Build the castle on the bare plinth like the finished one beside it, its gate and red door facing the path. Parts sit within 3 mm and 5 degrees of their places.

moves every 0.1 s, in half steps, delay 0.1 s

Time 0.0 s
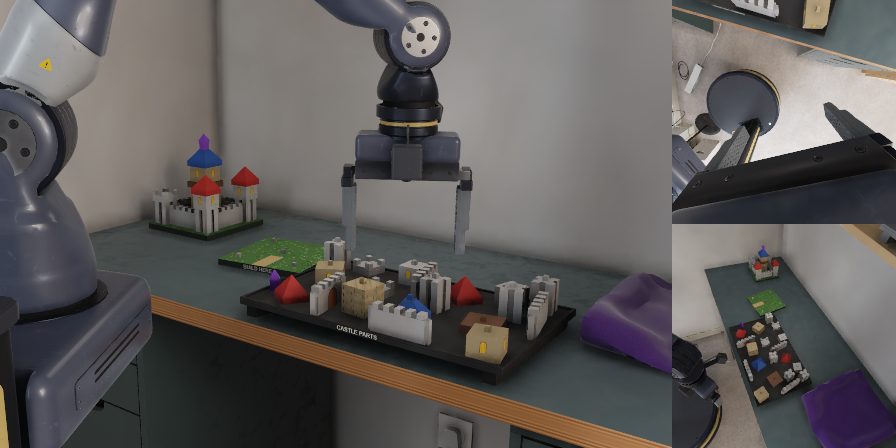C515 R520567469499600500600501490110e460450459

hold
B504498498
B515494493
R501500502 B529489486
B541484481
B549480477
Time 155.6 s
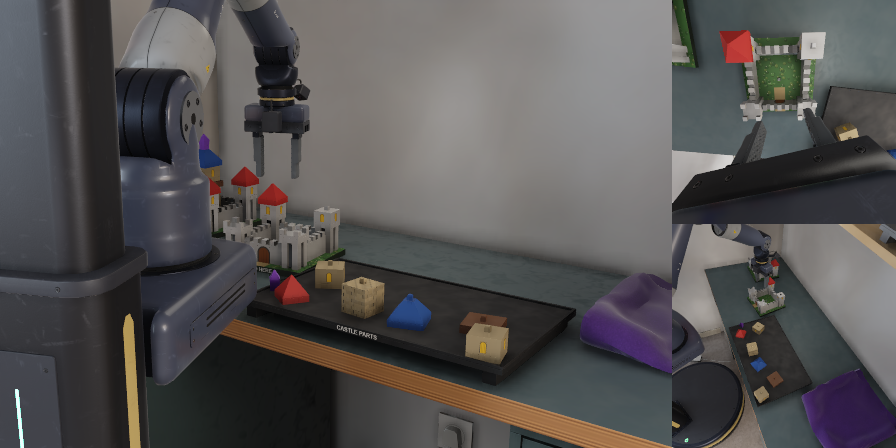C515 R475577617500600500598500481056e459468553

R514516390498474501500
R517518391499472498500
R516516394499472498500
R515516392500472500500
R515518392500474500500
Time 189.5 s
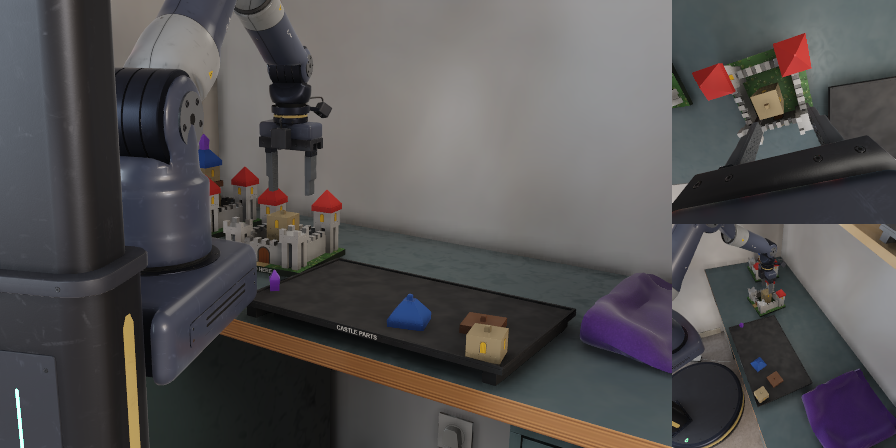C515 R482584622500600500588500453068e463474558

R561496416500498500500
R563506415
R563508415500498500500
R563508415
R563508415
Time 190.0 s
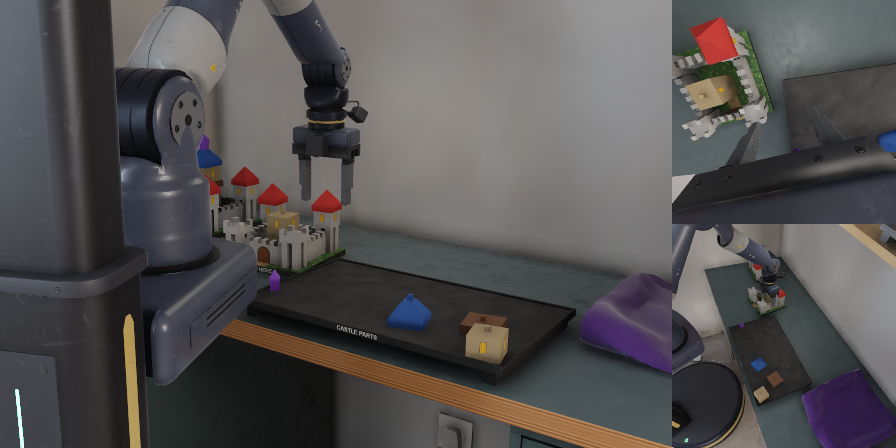C515 R499584599500600500589500455068e471466547

R562508413499498498500
R560506415
R562508413
R563508415500498500500
R561508416
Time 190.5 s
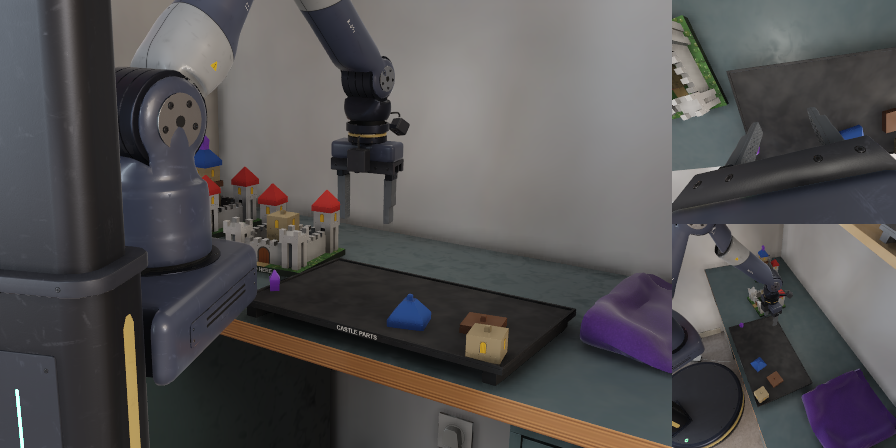C515 R515587577500600500590500456068e481462536

R563508415
R562508413497498499500
R562508413
R562508413500498500500
R561508416
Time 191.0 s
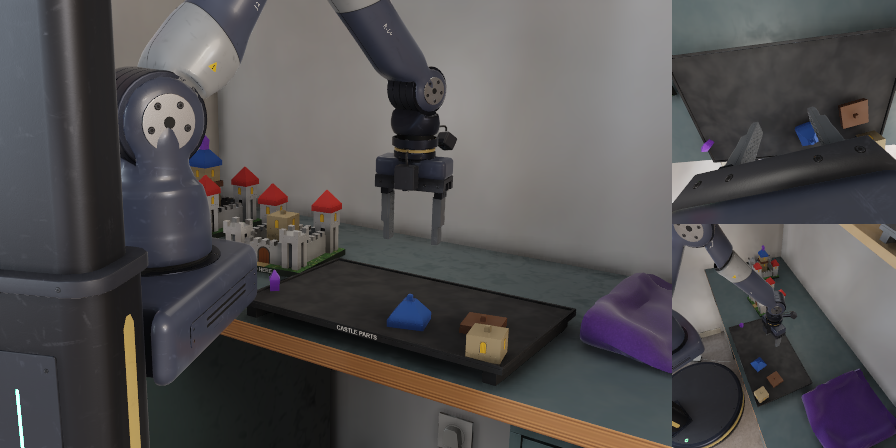C515 R532589554499600500591501458068e491462526

R563508415499498498500
R561510416
R559520420
R554536426500498500500
R541544443
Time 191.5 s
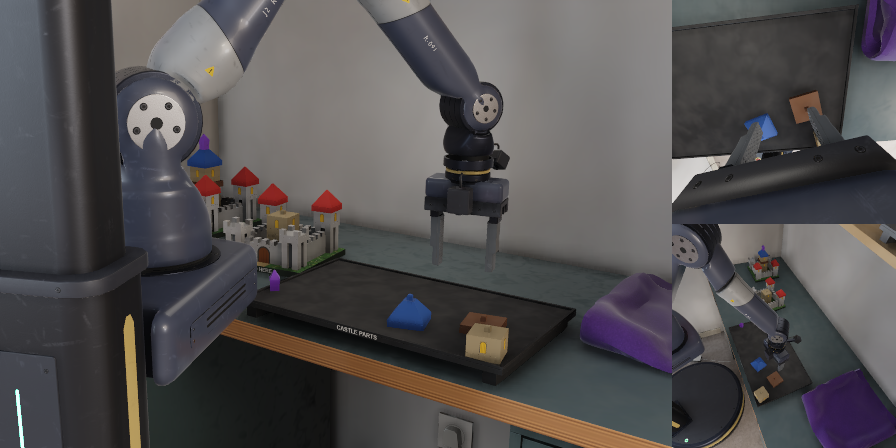C515 R549593532499600500591501459068e502465514

R527546462
R514542481
R506538491
R502528496
hold
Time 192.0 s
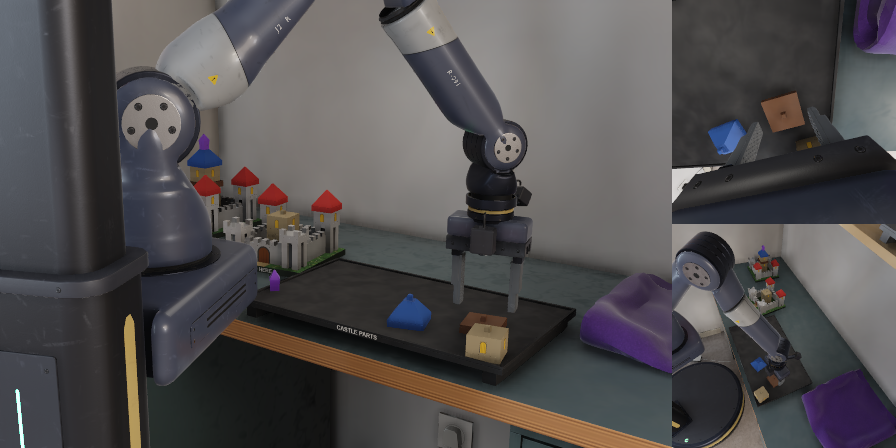C515 R555605525499600500591501460068e512473511

R497502499
hold
hold
R500498500
hold
R498498501
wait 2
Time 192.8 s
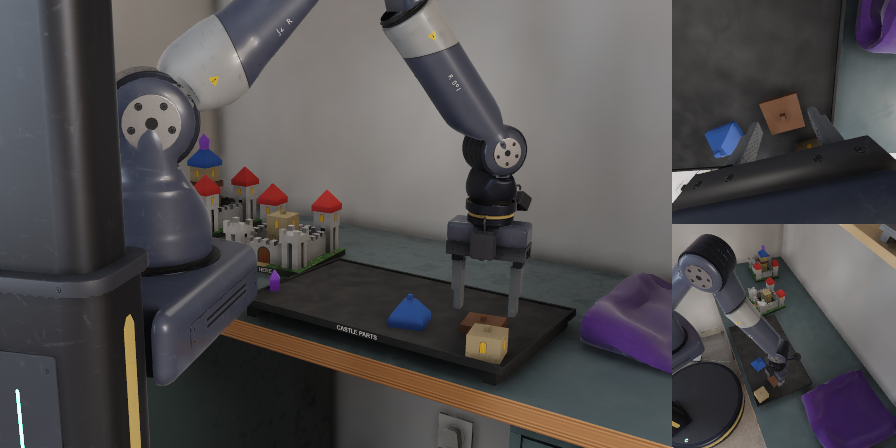C515 R554606525499600500591501459068e513474511

hold
hold
hold
hold
hold
hold
R498500501
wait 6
R499510498
R499522498
R500522500
R500516500
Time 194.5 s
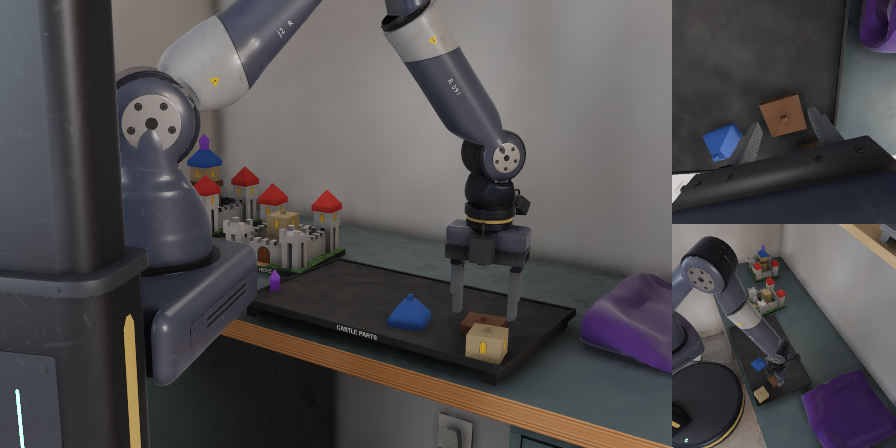C515 R554608525499600500591501459068e514476512

R497514499
R497516499
hold
hold
hold
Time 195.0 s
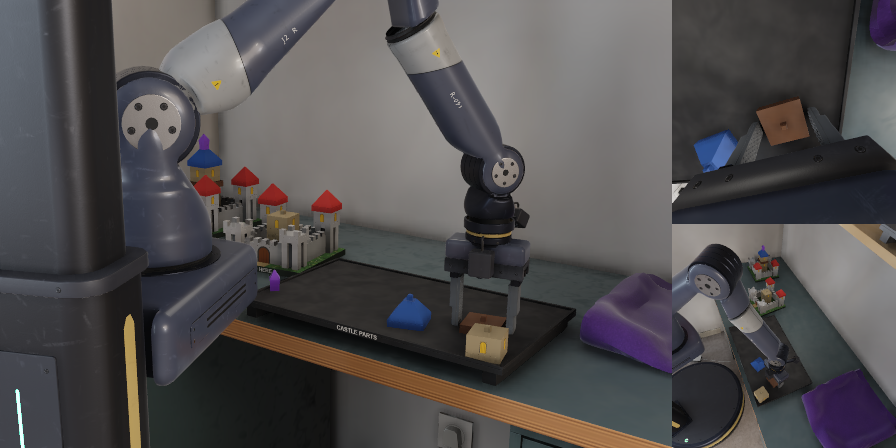C515 R554612525499600500591501459068e516479513

R499500498500500500460
R499500498500500500460
R500500500500500500460
R498500501500500500460
R498500501500500500490
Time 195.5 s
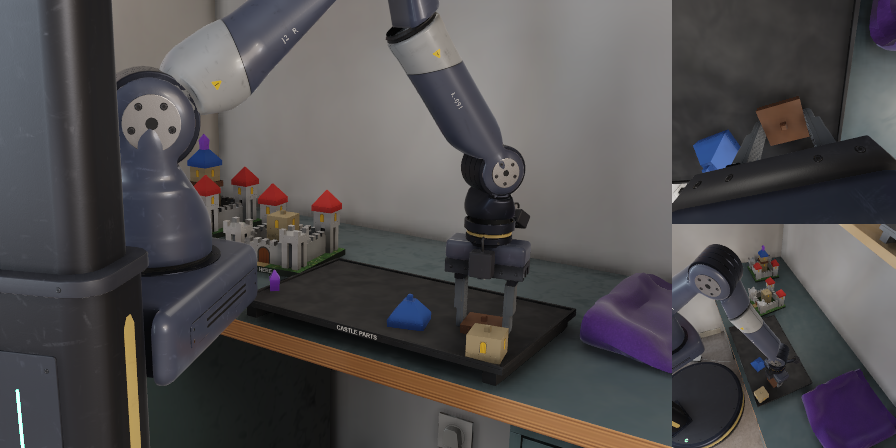C515 R554612525499600500591501459055e516479513

R497500499500500500490
R499500498500500500490
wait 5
R498488501
R498474501
R497452502
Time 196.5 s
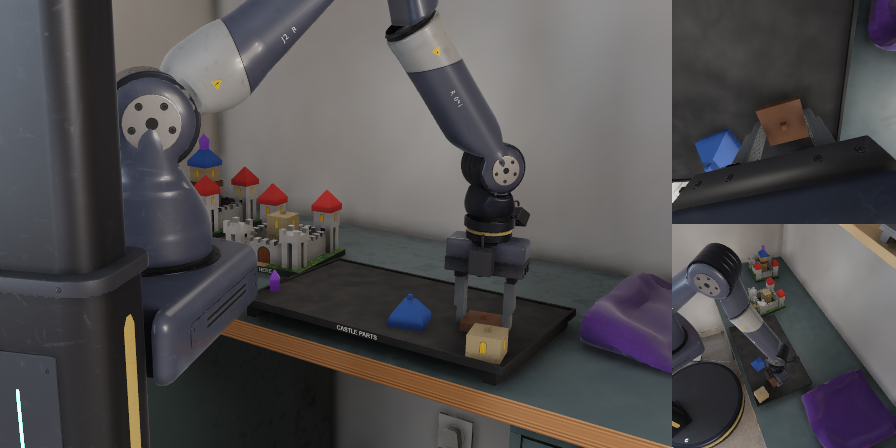C515 R554611525499600500591501459055e515479512

R493434507
R482428523
R470434538
R456446560500502500500
R443462576
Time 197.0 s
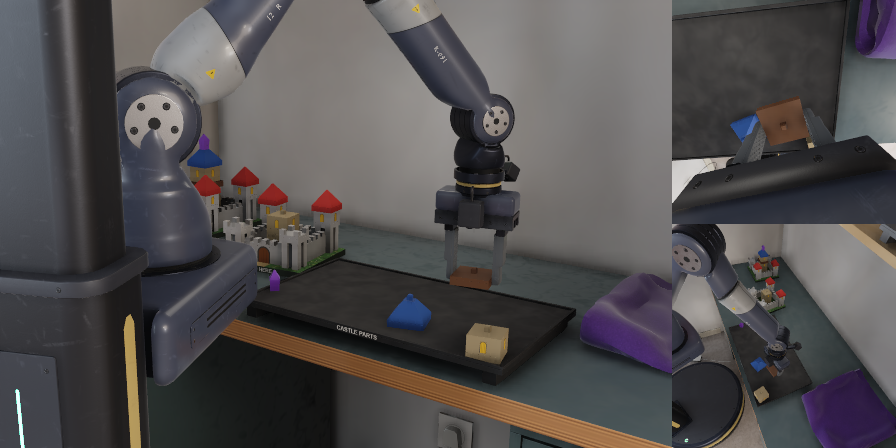C515 R550594531500600500591500459055e505468513

R438478582
R435486586500502500500
R434490587
R435488586
R435488586501502502500
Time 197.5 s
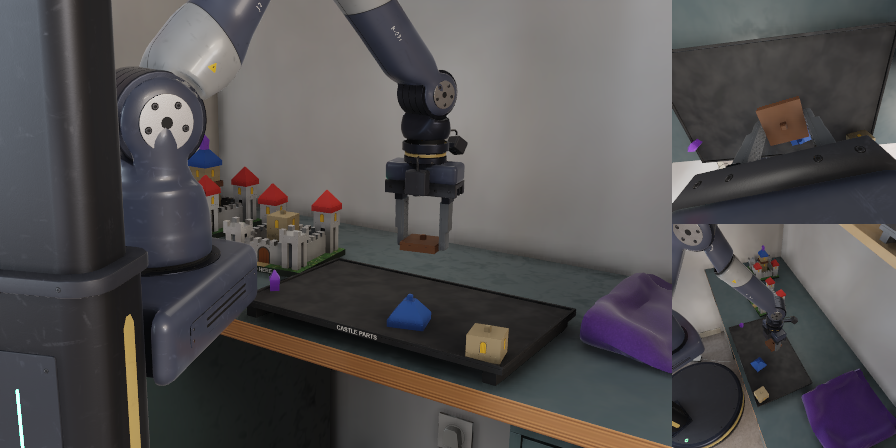C515 R533589554500600499591500458055e493462523

R437490585
R435490586
R434490584500502500500
R434490584
R436490583503502501500
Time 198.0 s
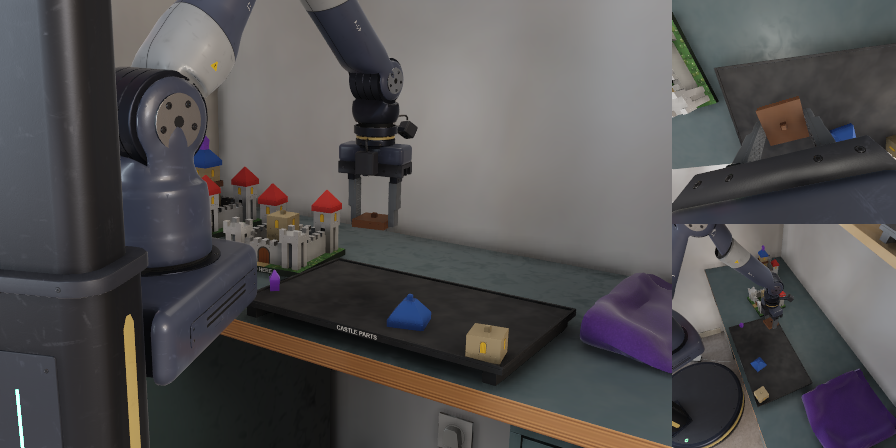C515 R515587577500600499590499456055e483462535

R439490584
R437488585501502502500
R435488586
R434490584500502500500
R436490583
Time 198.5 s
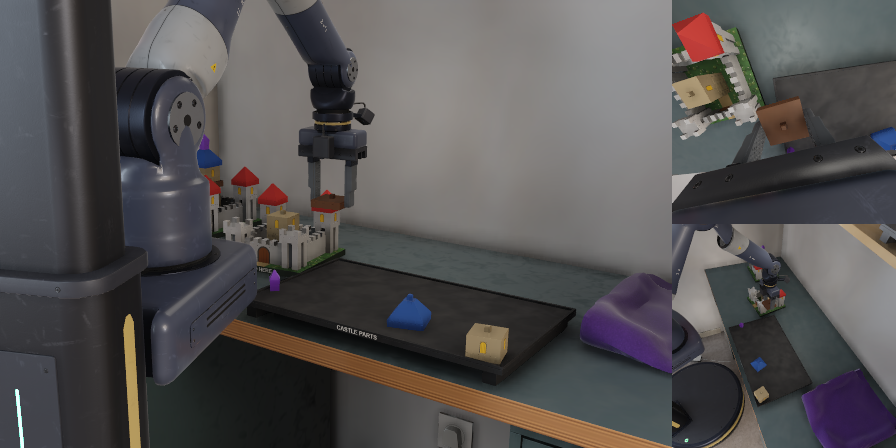C515 R498584600500600499589500455055e473465545

R436490583503502501500
R438492582
R439498581501502502500
R447510571
R458520556
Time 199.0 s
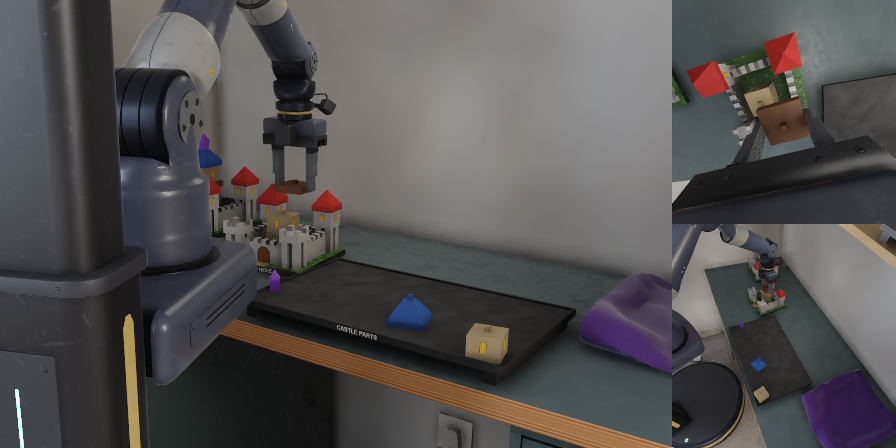C515 R481583623500600499588500453055e464472556

R474522533
R489520515
R498516504
R500514500
R499508498
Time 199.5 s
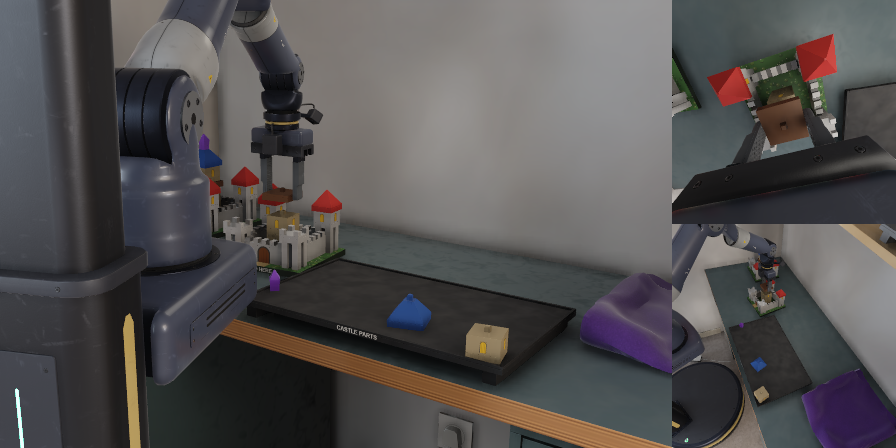C515 R476589629499600499588500453055e461480563

hold
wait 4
R503496498
hold
hold
hold
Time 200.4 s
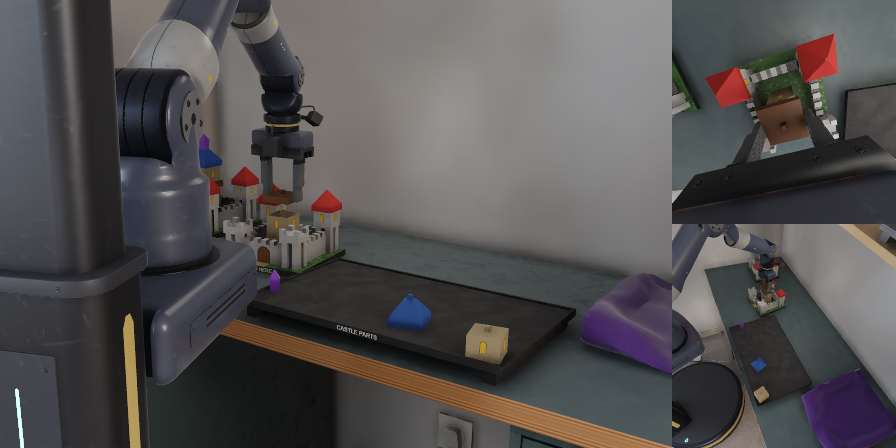C515 R476589629499600500588500453055e461480563

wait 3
R499512496
R499526496502502499500
R501528497
R501520497
R501512497
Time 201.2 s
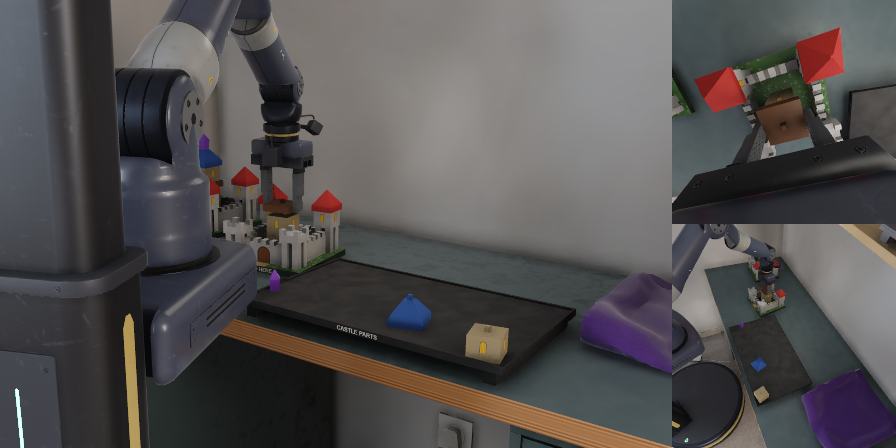C515 R476594629500600500588500452055e461482564

R501510497
hold
hold
R500500500
hold
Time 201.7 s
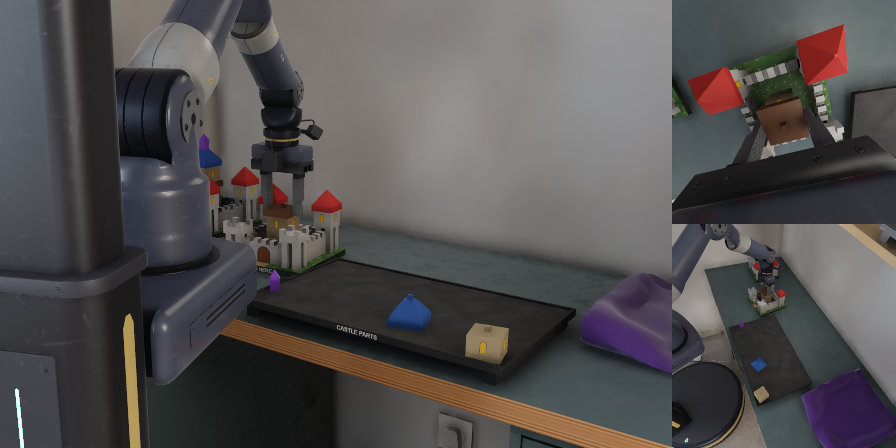C515 R476596629500600500588500452055e462483565

R501500497500500500510
R501500497
hold
hold
R499490498
R501474497
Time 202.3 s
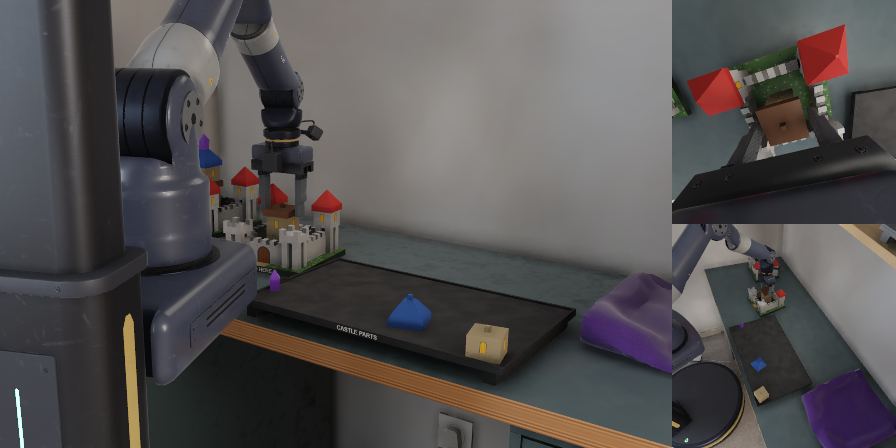C515 R476596629500600500588500452065e462483565

R502454496
R506438491
R511434480500500500493
R519442467
R531456447500498500500
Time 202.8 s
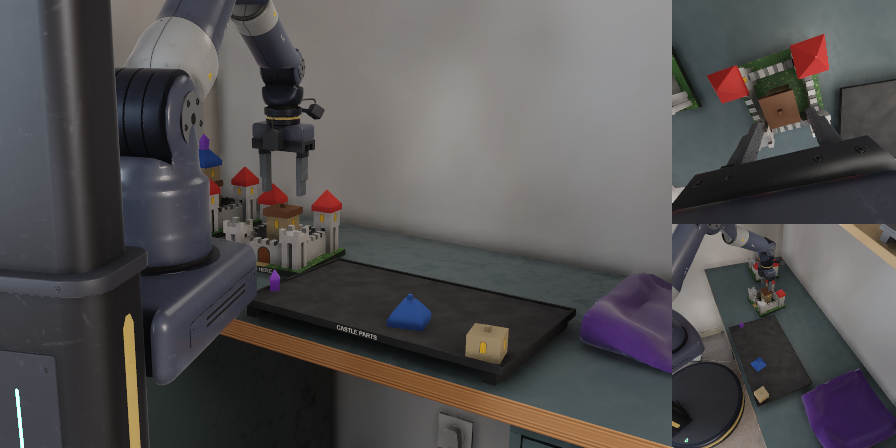C515 R477584627500600500588500452063e461476560

R544472426
R551486411
R553498408500498500500
R555504404
R556508405
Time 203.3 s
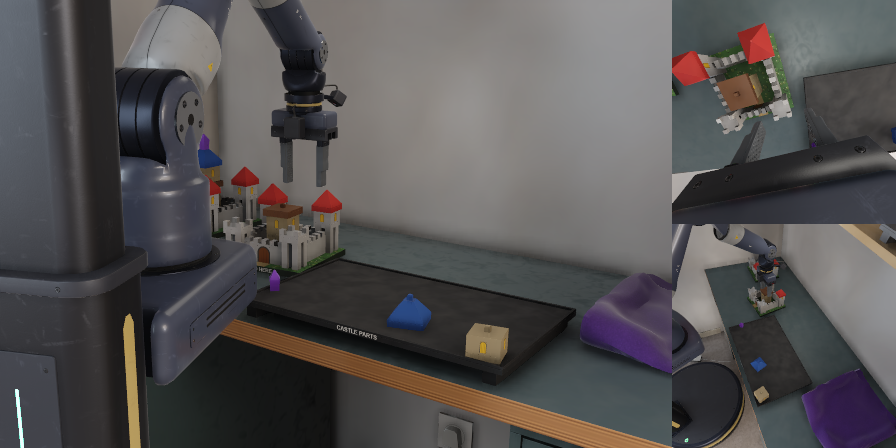C515 R489578608500600501588500453058e466464547

R556508405499498498500
R554506406
R554506406
R555506404498498501500
R553508405
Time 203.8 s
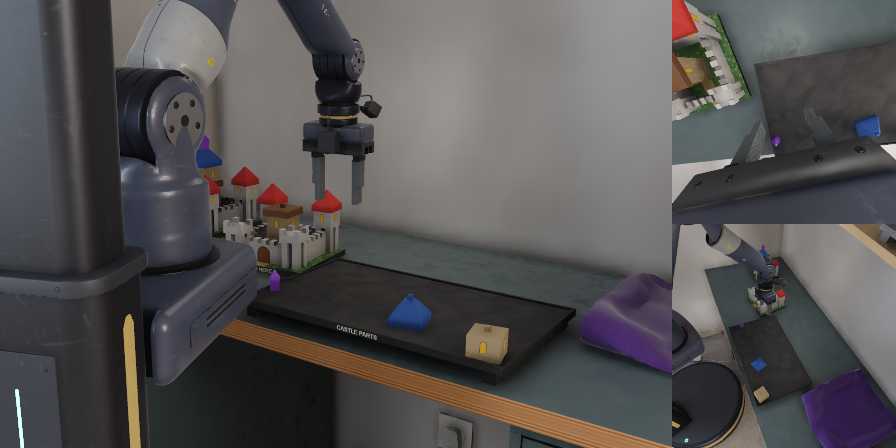C515 R504580583500600501589500455058e473458535

R554506406499498498500
R555506404
R556506405
R554508406500498500500
R554508406
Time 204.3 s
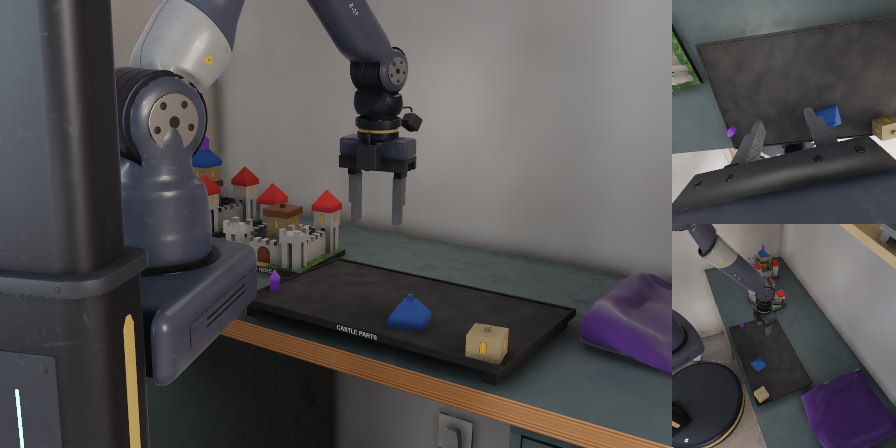C515 R519582557500600500590500456058e481455523

R555506404497498499500
R554506406
R554508406
R554508406499498498500
R556508405
